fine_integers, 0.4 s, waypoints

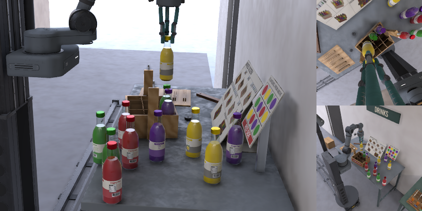R 519 176 361, 0 0 -100, 20 -98 0, 29. Base. Camera 660 -1590 660, -9 95 -31, 99 11 3
51891,17646,36133,-31232,-3080,-10,2877,0,0,0

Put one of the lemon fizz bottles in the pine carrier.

51714,17623,22905,-31266,-3065,138,19,-3,-4,-1
